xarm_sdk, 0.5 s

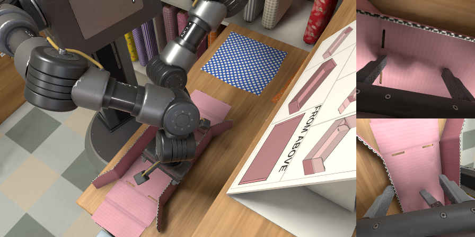R 543 -161 85, -31 -10 -94, -90 -28 33, 90. L 472 -45 15, 1 0 -100, 28 -96 0, 110. Base. Camera 908 -316 887, -48 30 -83, 63 78 -8
right.set_servo_cartesian([542.5, -160.9, 84.9, 160.9, -0.1, -73.0])
right.set_gripper_position(693)
left.set_servo_cartesian([472.5, -45.2, 14.8, -180.0, -0.4, 16.2])
left.set_gripper_position(849)
base.move(0.0, 0.0, 0.0)

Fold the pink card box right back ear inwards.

right.set_servo_cartesian([574.2, -166.1, 92.3, 170.3, -0.6, -78.1])
right.set_gripper_position(536)
left.set_servo_cartesian([472.2, -45.9, 2.6, -180.0, -0.1, 16.4])
left.set_gripper_position(850)
